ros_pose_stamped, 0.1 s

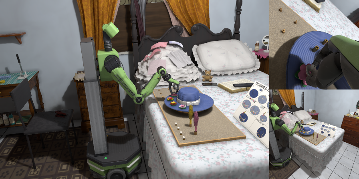R 551 -161 118, 0 -5 -100, 100 5 0, 12, tips 16 27 125, 15 66 125, 7 44 67, -10 41 59. Base. Camera 60 -1944 872, 9 93 -36, 99 -12 -7
pose: {position: {x: 0.5513, y: -0.1607, z: 0.1176}, orientation: {x: 0.690, y: 0.723, z: -0.016, w: 0.017}}
gripper: {position: 0.0124}
thumb: {thumb_x: 0.0155, thumb_y: 0.0271, thumb_z: 0.1246}
index: {index_x: 0.0151, index_y: 0.0655, index_z: 0.1253}
middle: {middle_x: 0.0069, middle_y: 0.0435, middle_z: 0.0665}
ring: {ring_x: -0.0098, ring_y: 0.0412, ring_z: 0.0594}
base: {forward: 0.0000, left: 0.0000, turn_left: 0.000}

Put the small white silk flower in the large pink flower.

pose: {position: {x: 0.5512, y: -0.1598, z: 0.1117}, orientation: {x: 0.690, y: 0.724, z: -0.015, w: 0.017}}
gripper: {position: 0.0002}
thumb: {thumb_x: 0.0161, thumb_y: 0.0325, thumb_z: 0.1234}
index: {index_x: 0.0155, index_y: 0.0599, index_z: 0.1238}
middle: {middle_x: 0.0068, middle_y: 0.0435, middle_z: 0.0672}
ring: {ring_x: -0.0098, ring_y: 0.0413, ring_z: 0.0594}
base: {forward: 0.0002, left: 0.0000, turn_left: 0.001}
